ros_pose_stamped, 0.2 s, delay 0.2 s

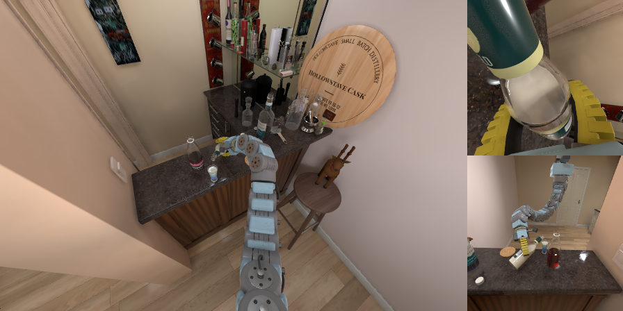R 844 -266 1150, 74 28 -61, 59 15 79, 58. Base. Head -29 49. Camera 288 -38 1759, 58 -32 -75, -48 -88 0
pose: {position: {x: 0.8439, y: -0.2658, z: 1.1500}, orientation: {x: 0.534, y: 0.721, z: 0.373, w: 0.237}}
gripper: {position: 0.0578}
base: {forward: 0.0000, left: 0.0000, turn_left: 0.000}
head: {pan: -0.505, tilt: 0.848}

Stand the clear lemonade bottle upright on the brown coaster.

pose: {position: {x: 0.8316, y: -0.2858, z: 1.1622}, orientation: {x: 0.613, y: 0.666, z: 0.399, w: 0.147}}
gripper: {position: 0.0479}
head: {pan: -0.506, tilt: 0.845}
